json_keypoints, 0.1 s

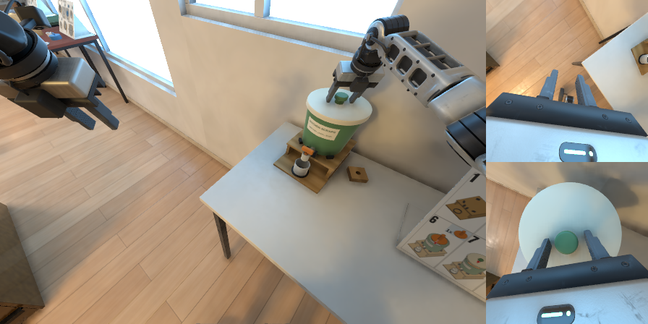R 669 -316 265, 35 -2 -94, -7 -100 0, 64. L 406 269 367, 34 0 -94, 1 -100 0, 35. Base. Head 0 49. Camera 118 0 581, 66 0 -75, 0 -100 0
{"right": {"points": [626.7, -312.7, 377.3, 672.2, -273.7, 265.2, 666.1, -357.3, 265.0]}, "left": {"points": [364.6, 268.9, 479.6, 406.1, 241.7, 366.9, 405.8, 296.7, 366.9]}, "base": [0.0, 0.0, 0.000], "head": [0.000, 0.850]}

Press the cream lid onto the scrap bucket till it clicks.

{"right": {"points": [626.8, -312.3, 391.4, 672.2, -273.2, 279.2, 666.1, -356.8, 279.0]}, "left": {"points": [364.8, 268.9, 479.4, 406.3, 241.7, 366.8, 405.9, 296.6, 366.7]}, "head": [0.002, 0.850]}
